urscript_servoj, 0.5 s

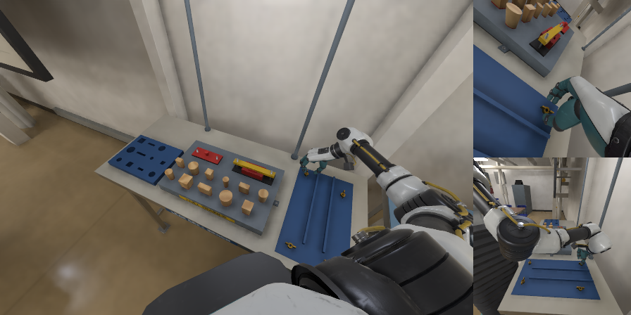R joints 1 61 77 94 -66 -66, 381 -527 29, 0 0 -100, 70 71 0, 29, tips 15 25 124, 24 69 125, 6 69 125, -10 40 66, -22 39 60. Torso joints 448. Base. Head -23 49. Camera 63 -38 672, 61 -25 -75, -39 -92 0
servoj([0.0166, 1.0630, 1.3435, 1.6468, -1.1541, -1.1443])
rq_move(178)
set_thumb([0.015, 0.025, 0.124])
set_index([0.024, 0.069, 0.125])
set_middle([0.006, 0.069, 0.125])
set_ring([-0.010, 0.040, 0.066])
set_little([-0.022, 0.039, 0.060])
set_torso([0.448])
set_base([0.000, 0.000, 0.0000])
set_head([-0.3984, 0.8503])

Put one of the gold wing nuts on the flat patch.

servoj([0.1240, 0.9853, 1.2420, 1.5632, -1.2227, -1.1908])
rq_move(177)
set_thumb([0.015, 0.024, 0.124])
set_index([0.024, 0.069, 0.126])
set_little([-0.021, 0.039, 0.060])
set_head([-0.3954, 0.8508])
